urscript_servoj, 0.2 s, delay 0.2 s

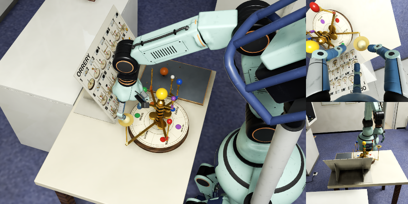R joints -14 7 109 -2 56 -17, 407 99 283, 1 0 -100, 85 53 1, 61, tips 0 -39 146, 33 19 147, -33 19 146. Torso joints 277. Base. Camera 113 698 1265, 19 -54 -82, -92 -38 4
servoj([-0.2413, 0.1292, 1.8972, -0.0413, 0.9772, -0.2947])
rq_move(146)
set_thumb([0.000, -0.039, 0.146])
set_index([0.033, 0.019, 0.147])
set_middle([-0.033, 0.019, 0.146])
set_torso([0.277])
set_base([0.000, 0.000, 0.0000])

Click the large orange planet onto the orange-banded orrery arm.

servoj([-0.0188, 0.0995, 1.9173, -0.0061, 0.9865, -0.5343])
rq_move(168)
set_thumb([0.000, -0.032, 0.145])
set_index([0.026, 0.015, 0.146])
set_middle([-0.026, 0.015, 0.145])
